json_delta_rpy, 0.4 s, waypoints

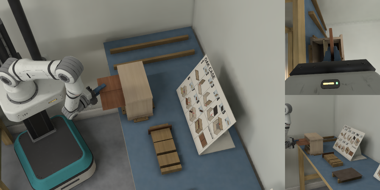R 248 382 120, -20 98 0, 0 0 100, 8. Base. Camera 1408 -20 1680, -52 28 -81, 53 85 -4

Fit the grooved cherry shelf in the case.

{"arm": {"position": {"x": 21.7, "y": 63.3, "z": -0.1}, "rotation": {"roll": 0.1, "pitch": -0.2, "yaw": 0.0}, "grip": 0.00}}
